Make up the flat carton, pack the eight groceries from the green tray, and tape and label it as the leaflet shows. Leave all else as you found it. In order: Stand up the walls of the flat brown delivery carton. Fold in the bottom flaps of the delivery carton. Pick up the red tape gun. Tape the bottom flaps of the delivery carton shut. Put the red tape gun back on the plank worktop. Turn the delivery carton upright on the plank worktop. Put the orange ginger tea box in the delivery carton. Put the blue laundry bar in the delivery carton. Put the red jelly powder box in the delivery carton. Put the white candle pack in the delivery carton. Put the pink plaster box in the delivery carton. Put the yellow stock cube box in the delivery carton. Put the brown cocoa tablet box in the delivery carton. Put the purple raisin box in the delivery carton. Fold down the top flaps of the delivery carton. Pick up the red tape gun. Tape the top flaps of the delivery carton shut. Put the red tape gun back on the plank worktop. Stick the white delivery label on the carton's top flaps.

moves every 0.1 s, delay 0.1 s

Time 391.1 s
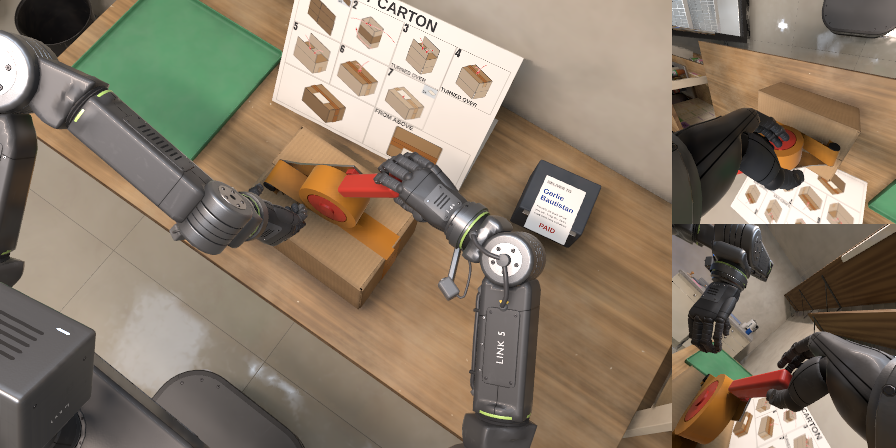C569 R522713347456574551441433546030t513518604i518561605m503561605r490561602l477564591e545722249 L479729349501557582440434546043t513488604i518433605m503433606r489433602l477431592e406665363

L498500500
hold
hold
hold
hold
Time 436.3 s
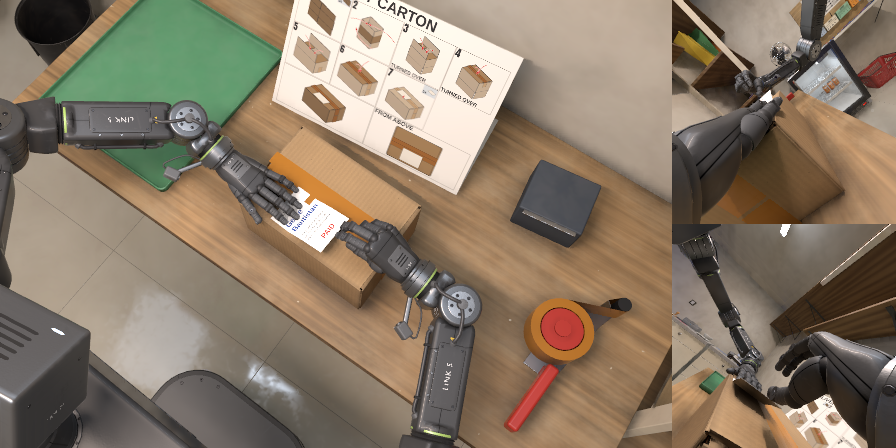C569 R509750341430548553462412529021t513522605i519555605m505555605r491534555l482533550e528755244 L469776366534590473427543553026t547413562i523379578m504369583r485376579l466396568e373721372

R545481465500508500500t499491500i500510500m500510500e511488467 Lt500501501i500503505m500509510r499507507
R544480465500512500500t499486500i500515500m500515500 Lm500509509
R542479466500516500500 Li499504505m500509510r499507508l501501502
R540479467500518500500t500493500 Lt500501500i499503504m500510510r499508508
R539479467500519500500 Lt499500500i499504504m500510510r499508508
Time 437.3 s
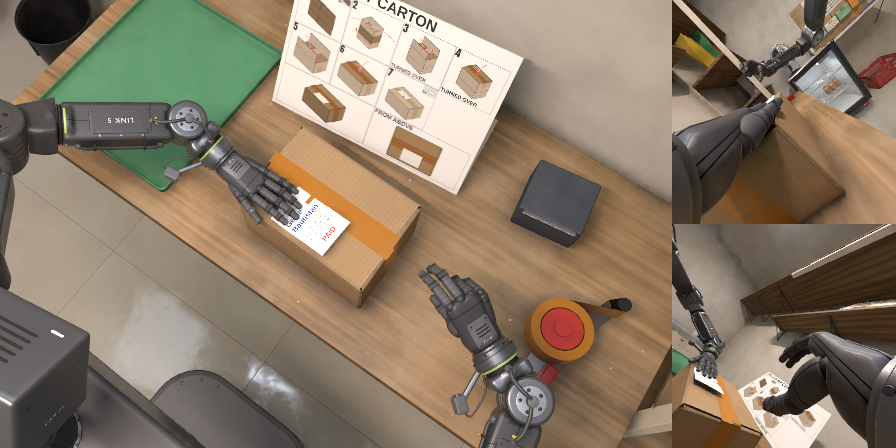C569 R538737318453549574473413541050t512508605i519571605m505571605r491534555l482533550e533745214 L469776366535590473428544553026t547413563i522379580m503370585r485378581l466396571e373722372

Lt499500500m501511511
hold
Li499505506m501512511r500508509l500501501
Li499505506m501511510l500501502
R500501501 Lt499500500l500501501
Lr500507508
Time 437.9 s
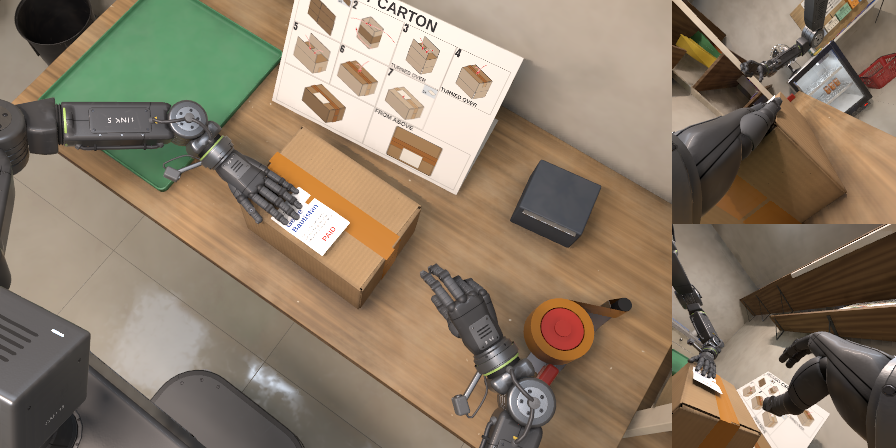C569 R538737318453548574474413541050t512508605i519571605m505571605r491534555l482533550e533744214 L469776366535590473428544553025t546413563i523379581m504371585r485378582l467397572e373722372

Ll500500499
Lt501500500l500501500
Lt502500500r500510510l500501501
Lr499508508l500502502
Lr500511510
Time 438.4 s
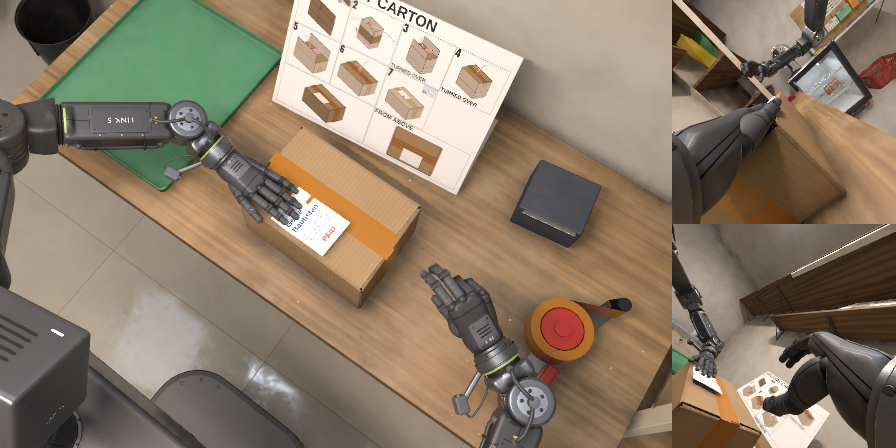C569 R539737318453548574474413541050t512508605i519571605m505571605r491534555l482533550e533745214 L469776366535590473428545553025t546413562i523379581m504371585r485378582l466397571e373722372

L497501499t501500500r500510509
L494486499r500508507l500501501
L500478493502499505500m501510510r500507506
L516476482t501500500i500504504m501509509l500499500
L532483471t499500500i501498498r500499500l500499499
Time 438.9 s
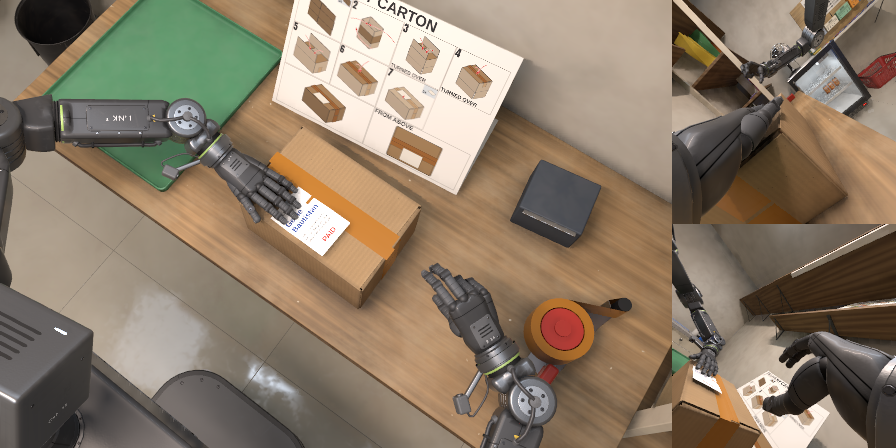C569 R539737319453548574474413541050t512508605i519571605m505571605r491534555l482533550e533745214 L469773366533590473427543553020t548413562i522383586m504377591r485384587l466398573e372719372

L544493464i501496495m500496496r500494495
R500500499 L543504466500500500500t498499500m499493493r500494494
L535511473t495498500i500497497m499493493l500501500
L523517481m500493493l500498497
L512520489t501500500m500496496r500499499
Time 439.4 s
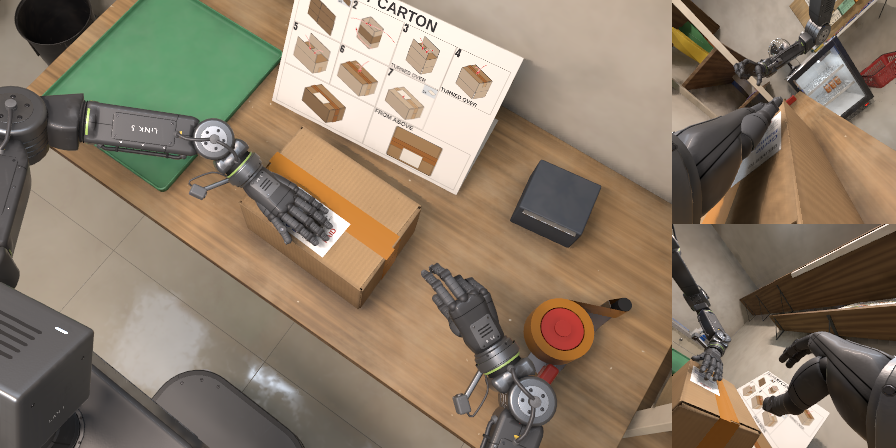C569 R539737319453548574474413541050t512508605i519571605m505571605r491534555l482533550e533744214 L483771354531591474425540553022t546412562i523380582m504375590r485380583l467399574e383718374

L503519496t502501500
L496515501
L488512507t501500500i500503502
L479510514i500503503
L470508521i500503503
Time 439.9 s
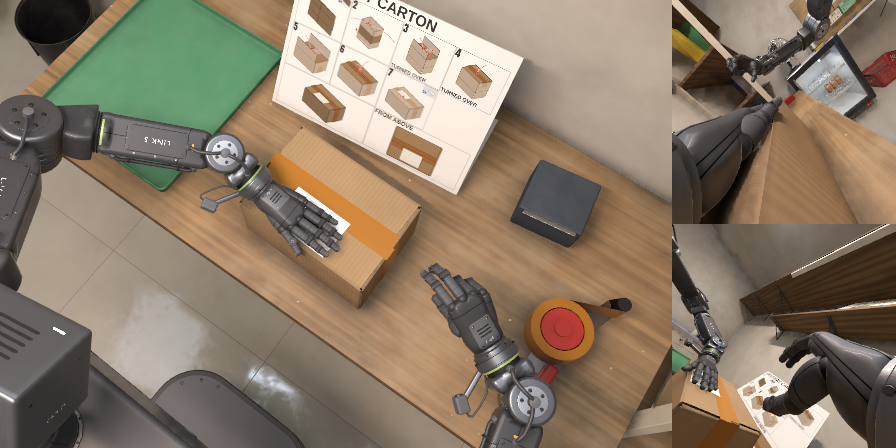C569 R539737318453548574474413541050t512508605i519571605m505571605r491534555l482533550e533744214 L486776352533591474426542553027t547413562i522377579m503369583r485376579l467396570e386722373

L464507526i500503503m500504504l499503503
L461507529m500504505r501503504l499503503
L461507529r501504505l499503503
L462507528t500500501i500505506m500506507l499502501
L463506527m500505506r500505506l499504503
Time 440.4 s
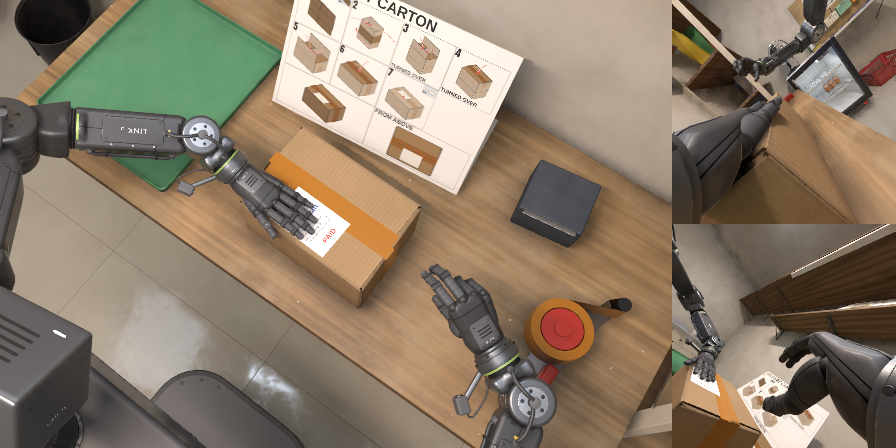C569 R539737318453548574474412541050t512508605i519571605m505571605r491534555l482533550e533745214 L474776361533591474427542553027t547412562i522377578m504368582r485376578l467396570e376722373

L474498522i500505507m500506507r500506507l499502501
L494485514t500501500m499506507r500506507l499504502
L516476500t500501500i500504505m499507507r500506507l499501498
L534475484t500500499m499505506r499505505l499499497e526486508
L544482471i500499499m500499499r499500499l501499499e535489508
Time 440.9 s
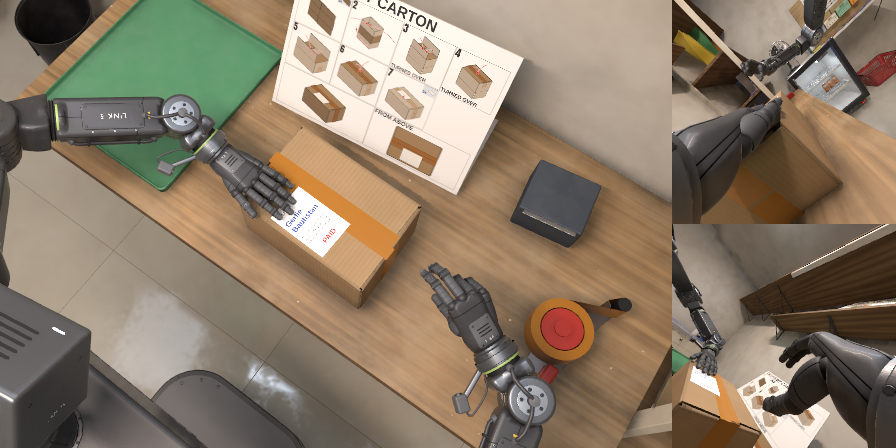C569 R539737319453549574474413541050t512508605i519571605m505571605r491534555l482533550e533745214 L468773368533591474426542553023t546413563i523381584m504374588r486381585l466399573e371720372

L547493464t499499500i500498497m500496497r500497496l501499501
L543503466m500496496r500496496l501501502
L534511472t500500501l500500501
L523517481t501500500i500499499m500499499r500499499
L512521489m500499498l500499500
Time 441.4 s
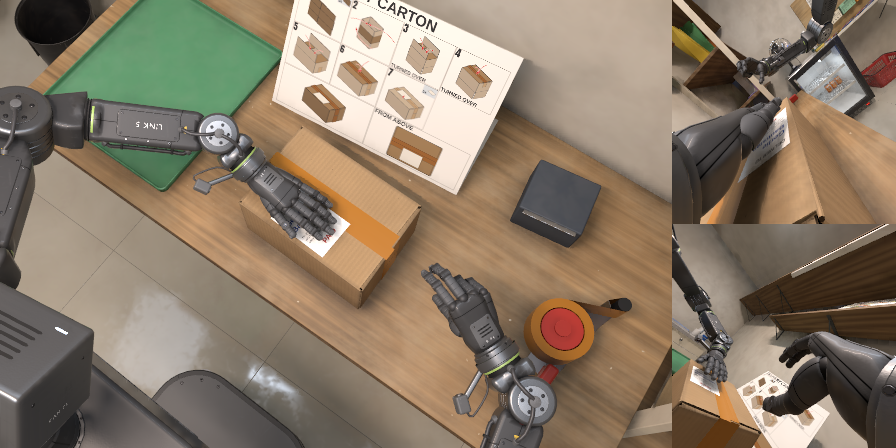C569 R539737318453549574474413541050t512508605i519571605m505571605r491534555l482533550e533745214 L485770356531591474426541553025t546413563i523380582m503371586r485379582l466398572e385717374

L503520496
L496515501
L488511507m500501501l500500499
L479509514m500501501r500501502
L470508522i500503503m501503503
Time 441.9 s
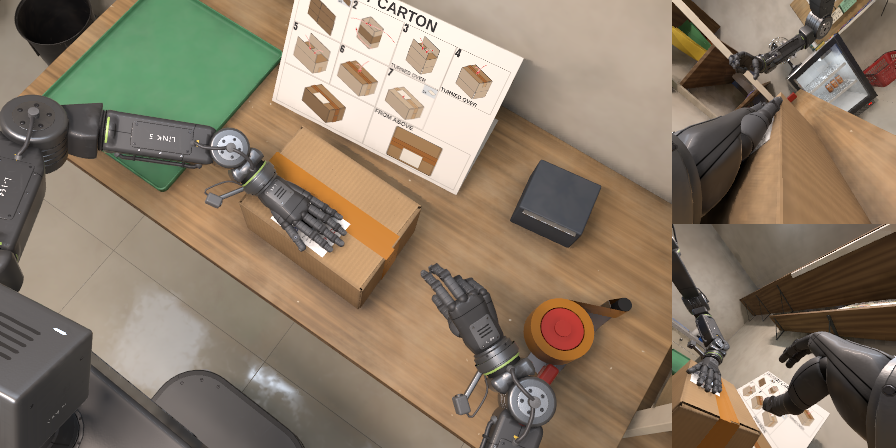C569 R539737318453548574474413541050t512508605i519571605m505571605r491534555l482533550e533745214 L487776354533591474426542553027t547412562i522377579m503369583r485376579l466395570e388722373

L463508527i500503504l500502502
L461508529r500504505l500501501
L461508529m500504504l500502502
L462507528t500501502i500504505m500504504r500505505l500501501
L463507527i500505506m500505505l500502502
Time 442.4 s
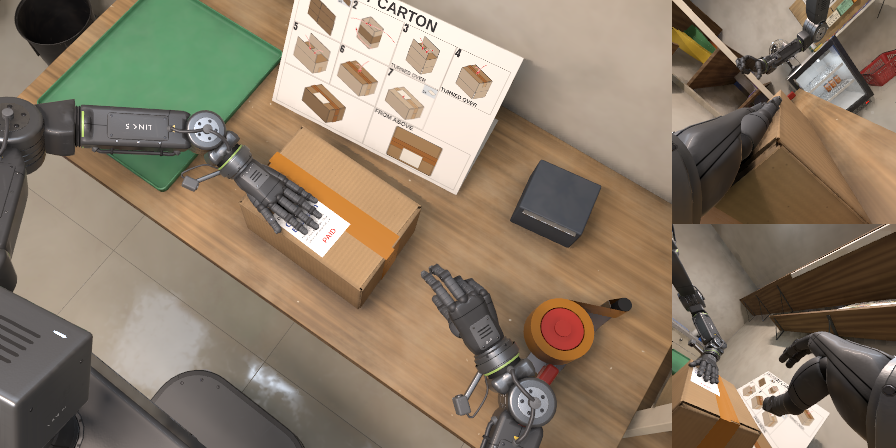C569 R539737318453548574474412541050t512508605i519571605m505571605r491534555l482533550e533745214 L476776363534591474427542553027t547412561i523377578m504368582r485376579l467396570e378722373

L467496521t501502502m500505504r500505505l499501500
L474477512i500505506m499505504l499502501
L476461509i500505506m499504503l499501499
L472451512t500500499i500503503l499499497
L465451519i500499498m500500501r500499499l500498497
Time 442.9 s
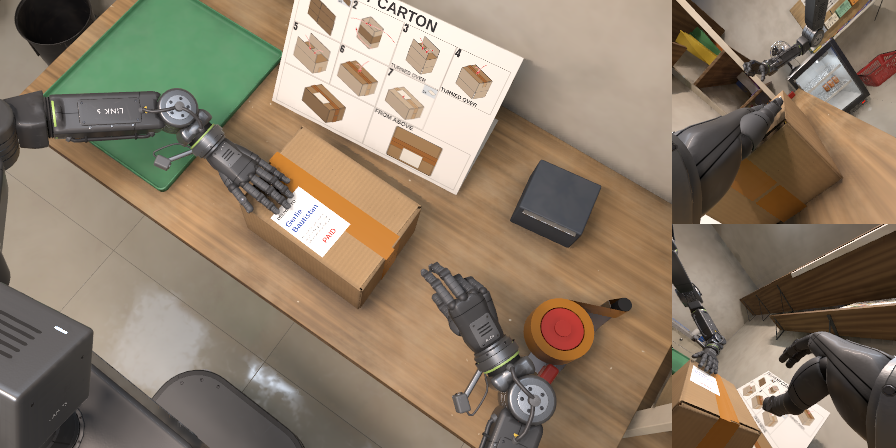C569 R539737319453549574474413541050t512508605i519571605m505571605r491534555l482533550e533745214 L465771371533591474426542553024t547414564i523382584m504373587r485380584l467399574e369718372

L460455525t499499499i500497496m500500501r500498498
L457459530m500499500
L456461532m500498498
L463468527
L475479517
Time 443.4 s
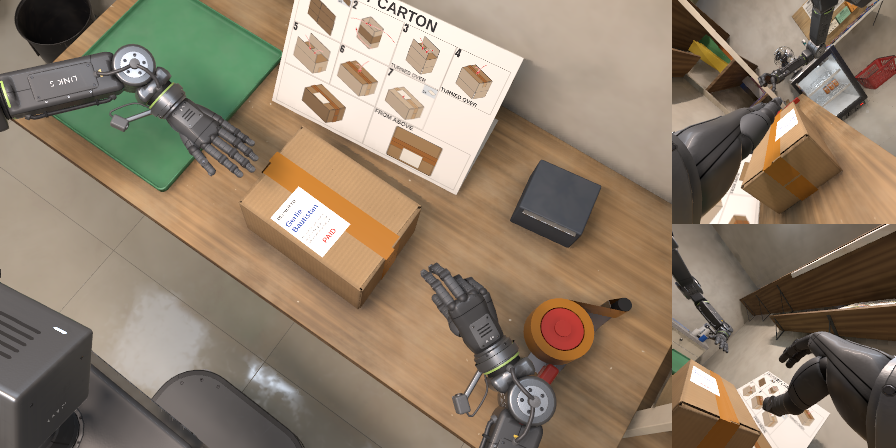C569 R539737319453549574474413541050t512508605i519571605m505571605r491534555l482533550e533745214 L450754380532591475426541553025t546413562i523380581m503372587r485379582l467398574e357710369

hold
L495496502
hold
hold
hold
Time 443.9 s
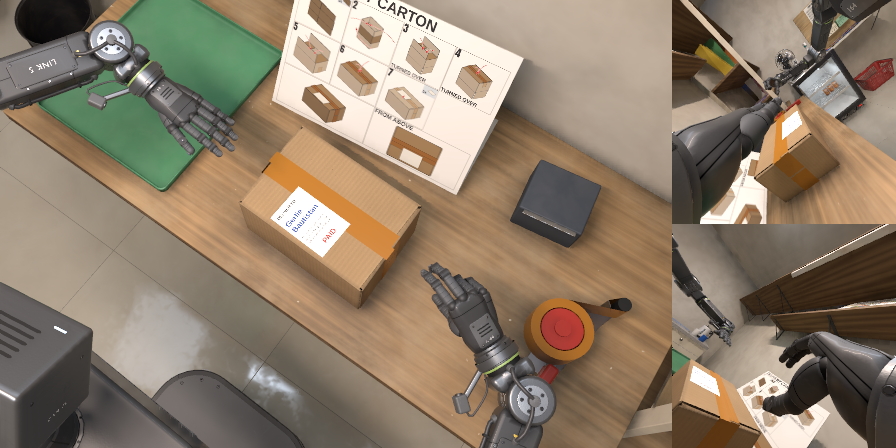C569 R539737319453549574474413541050t512508605i519571605m505571605r491534555l482533550e533745214 L444748385532591474426541553025t546413562i523380581m503371585r485379582l467398573e355708368

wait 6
Ll500498498
hold
hold
Ll499499498
hold
hold
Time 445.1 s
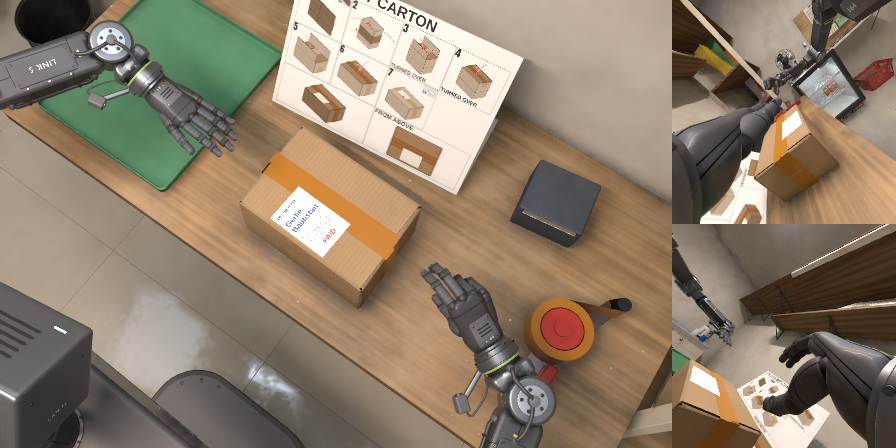C569 R539737319453549574474413541050t512508605i519571605m505571605r491534555l482533550e533745214 L444748385532591474426541553025t546413562i523380581m503371585r485379582l467396571e355708368

Ll500499499
Ll500499499
hold
Ll500499498
hold
hold
Ll500499499
Ll500499499
hold
Ll500499498
hold
hold
Ll500499499
hold
hold
Ll499499498
hold
hold
Ll500499499
Ll500499499
hold
Ll500499498
Ll500499499
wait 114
done
